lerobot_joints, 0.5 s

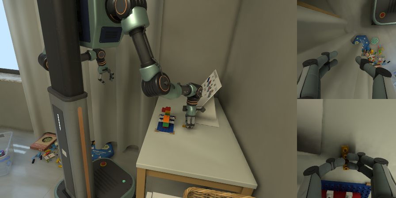R joints -1 25 79 25 -79 135, 397 -409 8, 0 0 -100, -76 -64 0, 3, tips 0 -12 130, 12 8 130, -12 8 131. L joints -30 8 130 0 -80 -1, 333 277 135, 34 9 -94, -94 13 -33, 43, tips 0 31 145, 12 -30 147, -12 -30 147. Torso joints 790. Base. Camera -470 -796 569, 71 58 -40, 65 -76 6
{"right_j1.pos": -1.2, "right_j2.pos": 24.8, "right_j3.pos": 79.5, "right_j4.pos": 25.2, "right_j5.pos": -79.3, "right_j6.pos": 135.4, "right_grip.pos": 2, "right_thumb_x.pos": 0.0, "right_thumb_y.pos": -11.7, "right_thumb_z.pos": 129.9, "right_index_x.pos": 11.5, "right_index_y.pos": 8.5, "right_index_z.pos": 129.9, "right_middle_x.pos": -11.5, "right_middle_y.pos": 8.2, "right_middle_z.pos": 130.6, "left_j1.pos": -30.1, "left_j2.pos": 7.9, "left_j3.pos": 130.2, "left_j4.pos": 0.0, "left_j5.pos": -80.4, "left_j6.pos": -1.3, "left_grip.pos": 34, "left_thumb_x.pos": 0.0, "left_thumb_y.pos": 31.0, "left_thumb_z.pos": 145.3, "left_index_x.pos": 11.5, "left_index_y.pos": -29.5, "left_index_z.pos": 146.5, "left_middle_x.pos": -11.5, "left_middle_y.pos": -29.6, "left_middle_z.pos": 146.5, "t1.pos": 790.0, "forward.pos": 0.0, "left.pos": 0.0, "turn_left.pos": 0.0}

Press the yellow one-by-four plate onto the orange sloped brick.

{"right_j1.pos": -14.0, "right_j2.pos": 31.9, "right_j3.pos": 105.1, "right_j4.pos": 26.1, "right_j5.pos": -82.4, "right_j6.pos": 151.0, "right_grip.pos": 0, "right_thumb_x.pos": 0.0, "right_thumb_y.pos": -7.9, "right_thumb_z.pos": 127.5, "right_index_x.pos": 11.5, "right_index_y.pos": 7.1, "right_index_z.pos": 128.9, "right_middle_x.pos": -11.5, "right_middle_y.pos": 4.2, "right_middle_z.pos": 128.6, "left_j1.pos": -30.2, "left_j2.pos": 8.0, "left_j3.pos": 130.3, "left_j4.pos": 0.0, "left_j5.pos": -80.3, "left_j6.pos": -1.2, "left_grip.pos": 34, "left_thumb_x.pos": 0.0, "left_thumb_y.pos": 30.6, "left_thumb_z.pos": 145.2, "left_index_x.pos": 11.5, "left_index_y.pos": -29.5, "left_index_z.pos": 146.4, "left_middle_x.pos": -11.5, "left_middle_y.pos": -29.6, "left_middle_z.pos": 146.4, "t1.pos": 790.0, "forward.pos": 0.1, "left.pos": 0.0, "turn_left.pos": 0.0}
